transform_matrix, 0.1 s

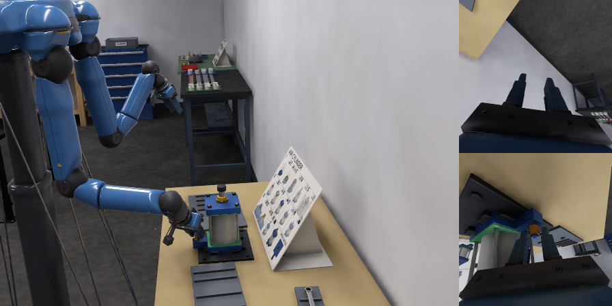R 460 -169 59, 31 57 -76, -88 48 0, 25. L 382 468 334, 39 34 -86, -64 77 0, 37. Base. Camera 504 -1656 843, 5 95 -32, 100 -6 -3
right matrix: -0.367 -0.878 0.308 0.460 -0.668 0.479 0.569 -0.169 -0.647 0.003 -0.762 0.059; gripper: 0.025
left matrix: -0.657 -0.643 0.394 0.382 -0.549 0.766 0.335 0.468 -0.517 0.004 -0.856 0.334; gripper: 0.037
base: 0.000 0.000 0.000

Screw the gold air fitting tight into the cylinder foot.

right matrix: -0.369 -0.877 0.308 0.460 -0.668 0.481 0.568 -0.169 -0.646 0.004 -0.763 0.059; gripper: 0.014
left matrix: -0.657 -0.643 0.393 0.382 -0.549 0.766 0.335 0.468 -0.517 0.004 -0.856 0.334
